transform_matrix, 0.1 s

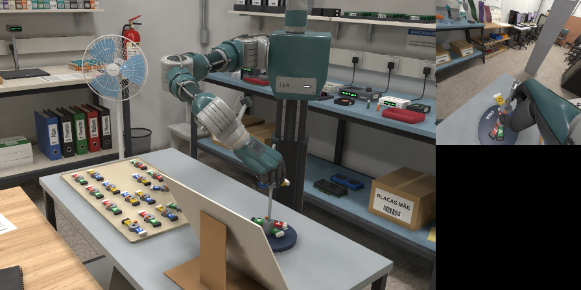R 576 5 1013, -39 16 -91, 36 93 1, 14, tips 15 26 124, 15 64 125, 6 45 62, -10 43 56, -22 42 51. Base. Camera 1581 106 1457, -92 -22 -33, -24 97 2
matrix: -0.849 0.357 -0.389 0.576 0.321 0.934 0.157 0.005 0.419 0.009 -0.908 1.013; gripper: 0.014; thumb: 0.015 0.026 0.124; index: 0.015 0.064 0.125; middle: 0.006 0.045 0.062; ring: -0.010 0.043 0.056; little: -0.022 0.042 0.051
base: 0.000 0.000 0.000

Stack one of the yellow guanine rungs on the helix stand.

matrix: -0.850 0.358 -0.386 0.577 0.322 0.934 0.157 0.005 0.417 0.009 -0.909 0.956; gripper: 0.000; thumb: 0.016 0.039 0.121; index: 0.017 0.052 0.121; middle: 0.006 0.046 0.062; little: -0.021 0.042 0.051
